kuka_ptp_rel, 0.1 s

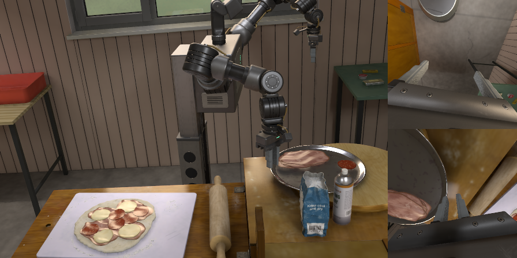R joints 4 121 -21 108 -65 24 -33, 314 -628 213, 0 0 -100, -65 -76 1, 19. L joints 139 36 -125 110 -74 35 157, 478 296 308, 0 0 -100, 0 100 0, 110. Torso joints 768. Base. Camera 378 -1934 978, -22 88 -43, 98 20 -9

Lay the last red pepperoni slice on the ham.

R: PTP_REL {A1 -7.88, A2 2.33, A3 6.26, A4 -2.31, A5 2.41, A6 1.33, A7 1.79}
L: PTP_REL {A1 -0.01, A2 0.01, A3 -0.02, A4 -0.04, A5 -0.01, A6 0.00, A7 -0.05}
